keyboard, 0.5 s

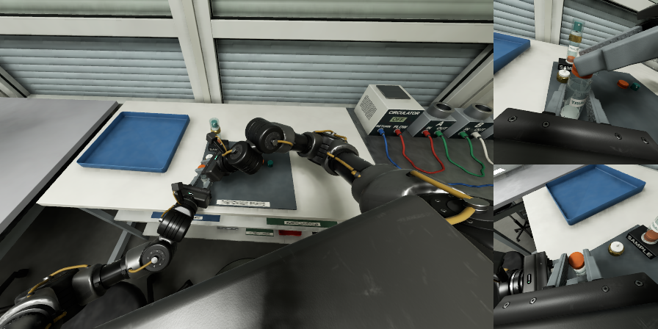R -158 466 343, -74 60 30, 38 0 93, 28. L -158 530 345, 24 20 95, 97 0 -24, 36. Head -20 53. Camera 1390, 0 80 60, 100 0 0

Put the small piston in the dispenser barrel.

R> d1 f11 x28 L> x35
